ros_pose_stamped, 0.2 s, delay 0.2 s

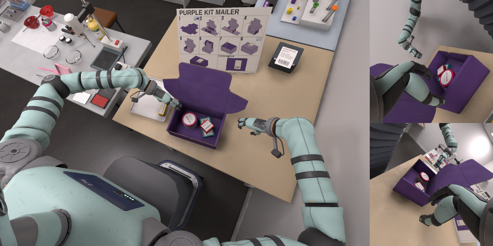R 463 -287 956, 1 9 -100, 16 98 9, 36, tips 13 15 105, 18 64 105, 4 64 105. L 450 49 936, 12 -28 -95, 9 96 -27, 55, tips 13 -5 104, 18 -73 105, 3 -73 106. Base. Camera 223 -221 1623, 24 25 -94, 43 -89 -13
right_pose: {position: {x: 0.4626, y: -0.2873, z: 0.9557}, orientation: {x: 0.080, y: 0.996, z: 0.043, w: 0.004}}
right_gripper: {position: 0.0362}
right_thumb: {thumb_x: 0.0128, thumb_y: 0.0150, thumb_z: 0.1045}
right_index: {index_x: 0.0177, index_y: 0.0639, index_z: 0.1051}
right_middle: {middle_x: 0.0040, middle_y: 0.0637, middle_z: 0.1054}
left_pose: {position: {x: 0.4495, y: 0.0486, z: 0.9358}, orientation: {x: 0.036, y: 0.988, z: -0.138, w: 0.063}}
left_gripper: {position: 0.0553}
left_thumb: {thumb_x: 0.0126, thumb_y: -0.0052, thumb_z: 0.1045}
left_index: {index_x: 0.0178, index_y: -0.0730, index_z: 0.1051}
left_middle: {middle_x: 0.0032, middle_y: -0.0732, middle_z: 0.1056}
base: {forward: 0.0000, left: 0.0000, turn_left: 0.000}

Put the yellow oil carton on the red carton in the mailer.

right_pose: {position: {x: 0.4626, y: -0.2874, z: 0.9552}, orientation: {x: 0.080, y: 0.996, z: 0.043, w: 0.004}}
right_gripper: {position: 0.0360}
right_thumb: {thumb_x: 0.0129, thumb_y: 0.0149, thumb_z: 0.1038}
right_index: {index_x: 0.0178, index_y: 0.0637, index_z: 0.1050}
right_middle: {middle_x: 0.0040, middle_y: 0.0636, middle_z: 0.1054}
left_pose: {position: {x: 0.4470, y: 0.1302, z: 0.8918}, orientation: {x: -0.074, y: 0.985, z: -0.155, w: 0.018}}
left_gripper: {position: 0.0555}
left_thumb: {thumb_x: 0.0126, thumb_y: -0.0055, thumb_z: 0.1045}
left_index: {index_x: 0.0178, index_y: -0.0732, index_z: 0.1051}
left_middle: {middle_x: 0.0032, middle_y: -0.0733, middle_z: 0.1056}
